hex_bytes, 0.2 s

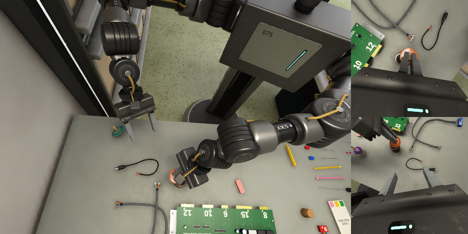R -56 541 199, 24 79 -56, -85 -11 -51, 68. L 62 618 73, -39 91 -15, -39 -2 92, 7. Camera 724, 8 90 43, 100 -9 0

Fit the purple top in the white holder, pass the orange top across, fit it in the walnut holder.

8018008018008008006127EE7F2806800800800FEE
